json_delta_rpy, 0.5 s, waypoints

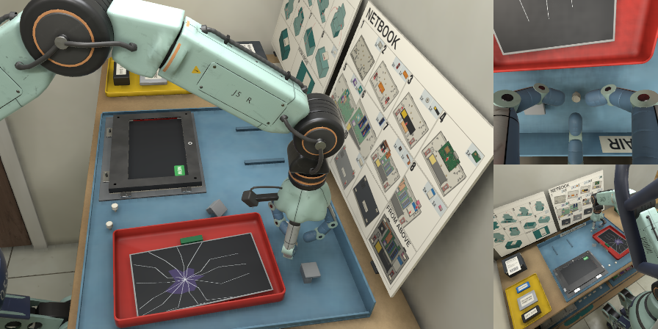R 568 -149 29, 0 0 -100, 60 80 0, 28, tips 0 -23 133, 19 11 132, -19 10 133. Base. Camera 297 -645 662, 25 73 -64, 96 -28 6

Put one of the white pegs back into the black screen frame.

{"arm": {"position": {"x": -0.4, "y": 0.7, "z": -4.2}, "rotation": {"roll": -0.2, "pitch": -0.2, "yaw": 0.0}, "grip": 0.11, "thumb": {"thumb_x": 0.0, "thumb_y": 6.3, "thumb_z": 0.1}, "index": {"index_x": -4.7, "index_y": -2.4, "index_z": 0.1}, "middle": {"middle_x": 5.9, "middle_y": -2.9, "middle_z": 0.1}}, "base": {"forward": 0.0, "left": 0.2, "turn_left": 0.0}}
